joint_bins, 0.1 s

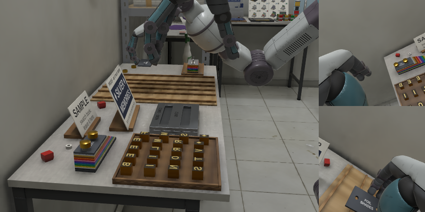R joints 62 19 -19 108 18 -97 22, 790 -164 132, 4 0 -100, 100 3 4, 45, tips 21 24 153, 30 88 155, 6 90 154. L joints 61 95 -24 127 72 -70 50, 580 469 291, 0 -1 -100, -98 -20 0, 119, tips 22 14 152, 30 -130 154, 6 -130 154. Torso joints 441. Base. Camera 544 1114 415, 14 -93 -34, -99 -15 0

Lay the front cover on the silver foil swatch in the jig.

124 134 135 133 134 127 125 64 128 128 128 128 128 128 128 128 128 128 128 128 128 128 128 128 255 128 128 128 128 128 128 128 128 128 128 128 128 128
